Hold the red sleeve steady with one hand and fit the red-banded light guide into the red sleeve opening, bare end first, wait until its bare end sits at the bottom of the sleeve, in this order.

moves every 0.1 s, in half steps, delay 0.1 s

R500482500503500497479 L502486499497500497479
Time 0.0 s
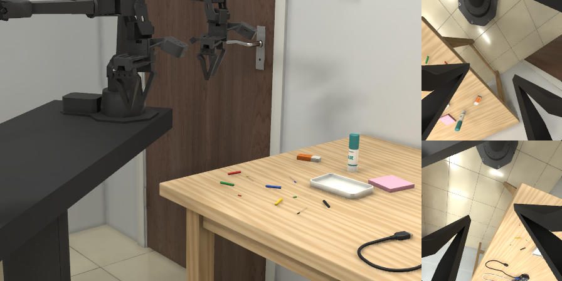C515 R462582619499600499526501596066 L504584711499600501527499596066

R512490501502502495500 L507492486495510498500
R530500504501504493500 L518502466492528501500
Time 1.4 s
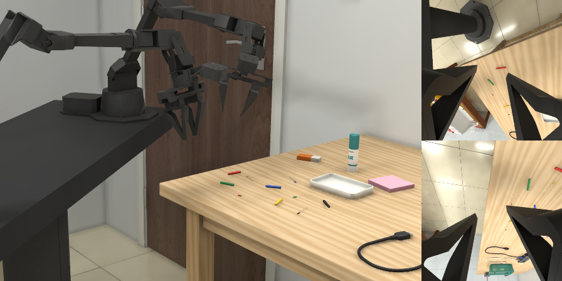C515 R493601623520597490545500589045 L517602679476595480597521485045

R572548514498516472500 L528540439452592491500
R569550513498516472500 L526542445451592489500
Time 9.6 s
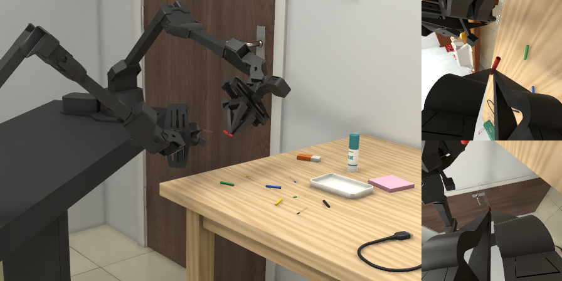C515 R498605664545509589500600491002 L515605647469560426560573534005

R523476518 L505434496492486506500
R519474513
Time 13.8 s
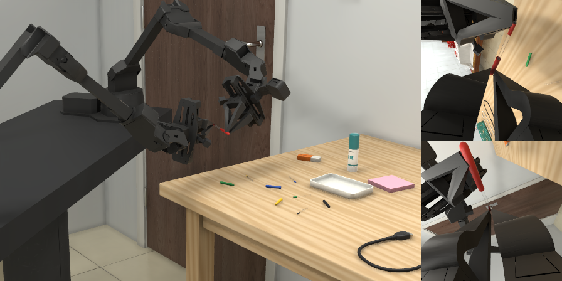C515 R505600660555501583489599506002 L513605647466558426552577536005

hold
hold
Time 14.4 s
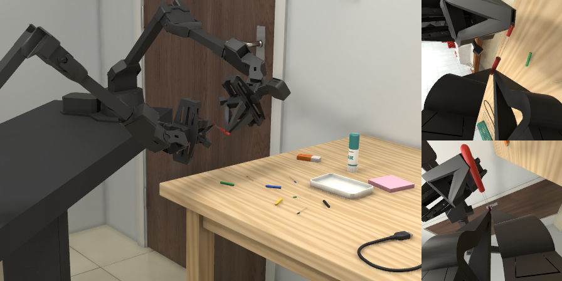C515 R506600659555501583489599506002 L513605647466558426553577536005

R524458471503504492500 L506460493491500491500
R524458471 L506460493
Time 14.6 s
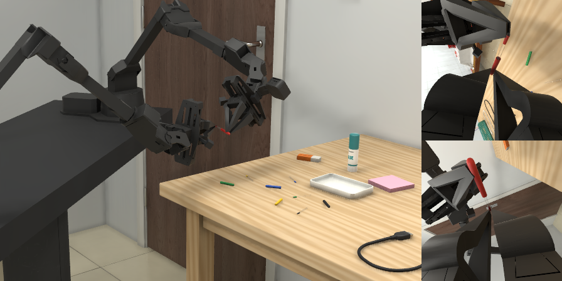C515 R507601657556502583489599505002 L513605647467558426554576536005

R520458476503504492500 L506460493491500491500
R518458481
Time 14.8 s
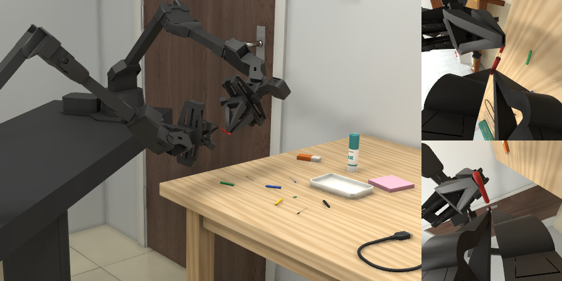C515 R509601655557502582489599505002 L513605647467558425554576535005

hold
hold
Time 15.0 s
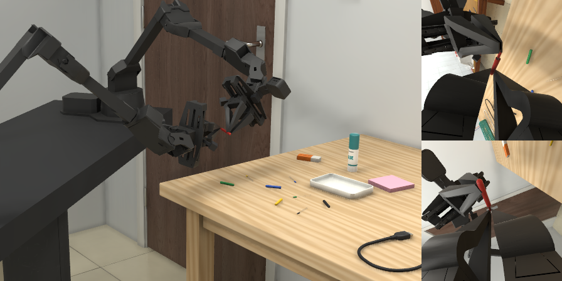C515 R510601654557502582490599505002 L514604647468558425555576535005

hold
R505458498 L501462497494500496500
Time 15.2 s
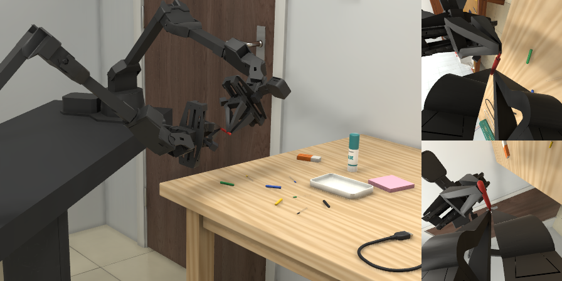C515 R510601654557502582490599505002 L514604647468558425555576535005

hold
hold
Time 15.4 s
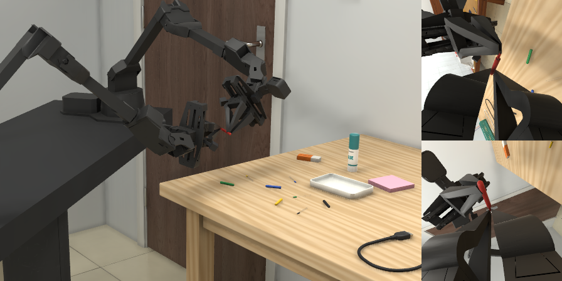C515 R510601654557502582490599505002 L514604647468558425555576535005

hold
R505458498504500494511
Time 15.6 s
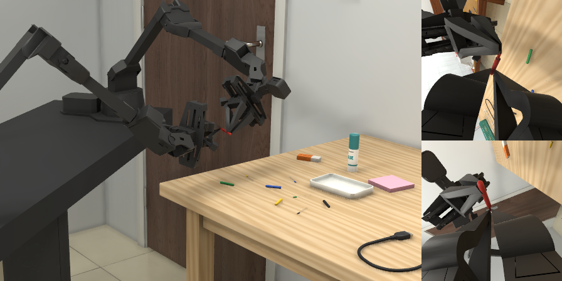C515 R510601654557502582490599505002 L514604647468558425555576535005

hold
hold
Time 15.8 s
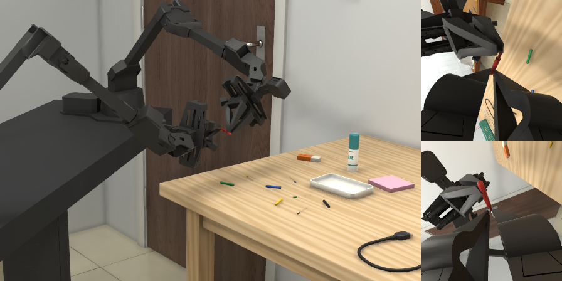C515 R510601654557502582490599504013 L514604647468558425555576535005

R504456500
hold
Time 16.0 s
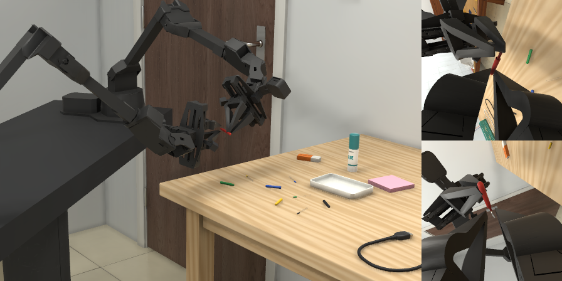C515 R510601654557502582490599504013 L514604647468558425555576535005

hold
R487448501505500491500 L500460496
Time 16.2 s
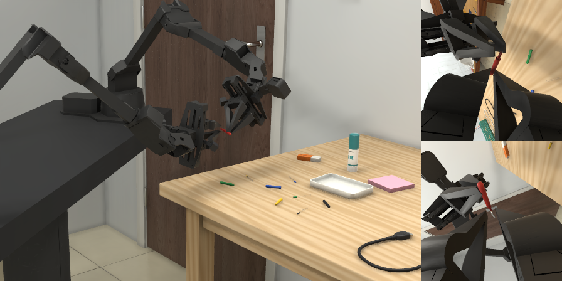C515 R510601654557502582490599504013 L514604647468558425555576535005

R470442502 L501462497495502494500
R461438502 L504482509500508491500
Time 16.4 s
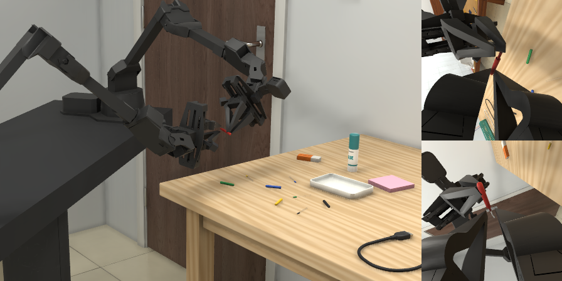C515 R509602653557503582489599504013 L514604647468558425555576535005

R462428504508500490517 L508504523509518485500
R468426501 L508516532520538471500
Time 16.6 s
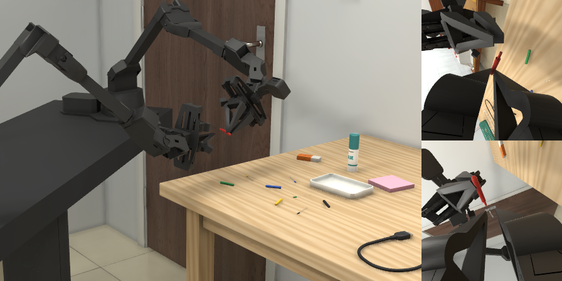C515 R506602653557504582489599503018 L513605647467559427557575535005

R467428499 L507526534528556459500
R466426498507500490500 L504526533530572449500
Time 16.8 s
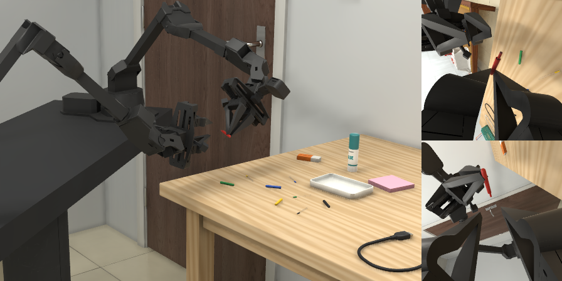C515 R504602653557503582489599504030 L514608650465566434565568533005

R465422500 L502522530526580445500
R467420499 L503520525518584442500
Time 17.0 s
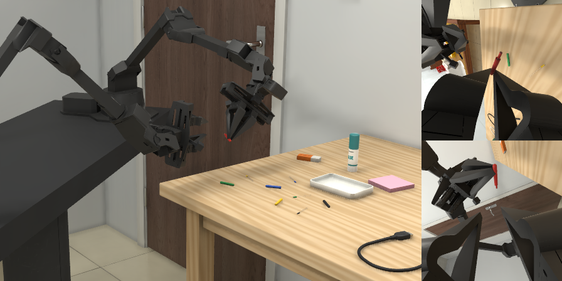C515 R501601653558503582489599504030 L514611653462576447579556525005

R469420499505500491500 L506516524507586442500
R471420498 L506496519495586441500
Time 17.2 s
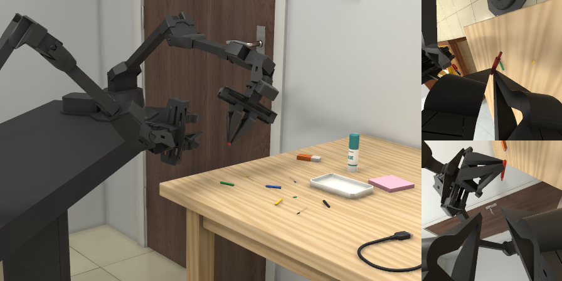C515 R499599653557503582489599504030 L514614656464584460590543508005

R473418499 L508478514485586441500
R475418498506500493500 L509478511474586446500
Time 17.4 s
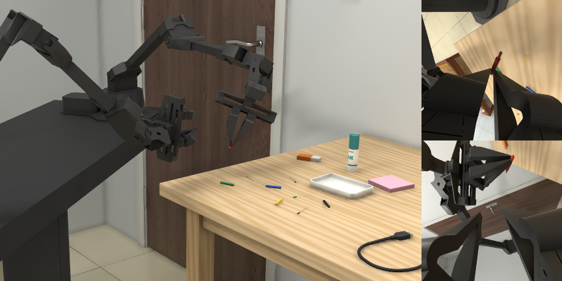C515 R497597653557503582490599504030 L515616658468589468595529485005

R475416498506500495500 L510480508466586454500
R475414498 L508498507460588465500
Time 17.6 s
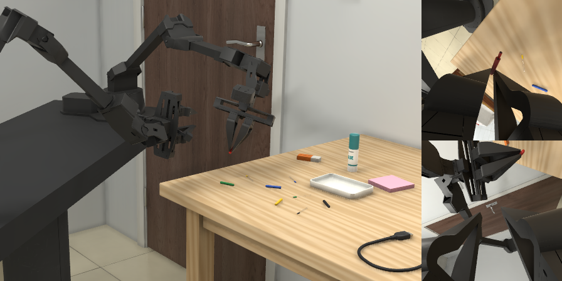C515 R495595653557503582490599503030 L515620659471591471591517461005

R475414498 L506524508462586478500
R478416499 L505524506461582487500
